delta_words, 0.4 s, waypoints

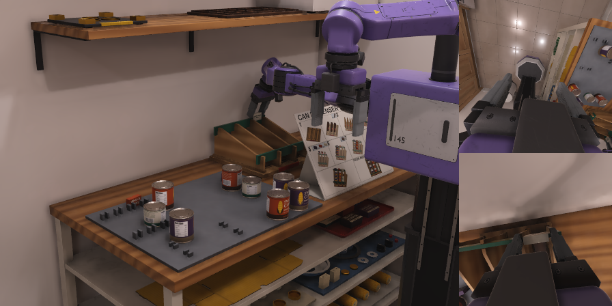R 116 560 2218, -29 91 29, 71 0 70, 60. L 232 311 1134, 0 100 0, -70 0 72, 94. Base. Camera 1599, 0 31 95, 100 -1 0

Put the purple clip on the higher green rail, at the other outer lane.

R up 23 near 2 cw 1 L near 1 B500500500
